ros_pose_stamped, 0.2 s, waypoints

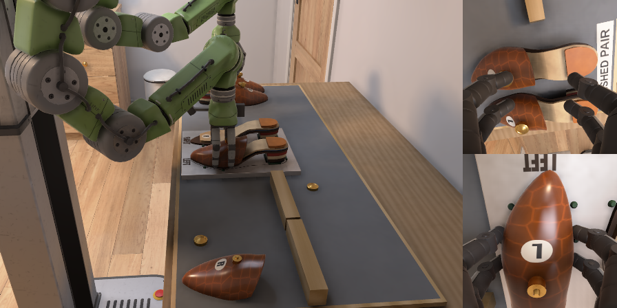R 348 23 46, -1 -1 -100, 0 100 -1, 70, tips 20 -45 146, 18 41 146, -18 42 146, -18 -48 146. L 392 472 125, 0 0 -100, -97 23 0, 61, tips 19 38 146, 18 -38 146, -18 -39 147, -18 38 147. Base. Camera 285 -927 565, 8 87 -48, 100 -9 1
right_pose: {position: {x: 0.3485, y: 0.0228, z: 0.0456}, orientation: {x: -0.002, y: -1.000, z: 0.004, w: 0.006}}
right_gripper: {position: 0.0699}
right_thumb: {thumb_x: 0.0196, thumb_y: -0.0445, thumb_z: 0.1456}
right_index: {index_x: 0.0184, index_y: 0.0414, index_z: 0.1458}
right_middle: {middle_x: -0.0184, middle_y: 0.0421, middle_z: 0.1459}
right_ring: {ring_x: -0.0184, ring_y: -0.0476, ring_z: 0.1462}
left_pose: {position: {x: 0.3923, y: 0.4716, z: 0.1254}, orientation: {x: -0.622, y: 0.783, z: 0.000, w: 0.001}}
left_gripper: {position: 0.0609}
left_thumb: {thumb_x: 0.0188, thumb_y: 0.0384, thumb_z: 0.1463}
left_index: {index_x: 0.0184, index_y: -0.0384, index_z: 0.1465}
left_middle: {middle_x: -0.0184, middle_y: -0.0385, middle_z: 0.1466}
left_ring: {ring_x: -0.0184, ring_y: 0.0382, ring_z: 0.1467}
base: {forward: 0.0000, left: 0.0000, turn_left: 0.000}

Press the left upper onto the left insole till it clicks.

right_pose: {position: {x: 0.3484, y: 0.0229, z: 0.0431}, orientation: {x: -0.002, y: -1.000, z: 0.004, w: 0.005}}
right_gripper: {position: 0.0694}
right_thumb: {thumb_x: 0.0196, thumb_y: -0.0455, thumb_z: 0.1456}
right_index: {index_x: 0.0184, index_y: 0.0424, index_z: 0.1458}
right_middle: {middle_x: -0.0184, middle_y: 0.0431, middle_z: 0.1459}
right_ring: {ring_x: -0.0184, ring_y: -0.0486, ring_z: 0.1462}
left_pose: {position: {x: 0.3924, y: 0.4716, z: 0.1251}, orientation: {x: -0.622, y: 0.783, z: 0.001, w: 0.001}}
left_gripper: {position: 0.0607}
left_thumb: {thumb_x: 0.0188, thumb_y: 0.0382, thumb_z: 0.1463}
left_index: {index_x: 0.0184, index_y: -0.0388, index_z: 0.1465}
left_middle: {middle_x: -0.0184, middle_y: -0.0382, middle_z: 0.1466}
left_ring: {ring_x: -0.0184, ring_y: 0.0379, ring_z: 0.1467}
base: {forward: 0.0002, left: 0.0002, turn_left: 0.000}
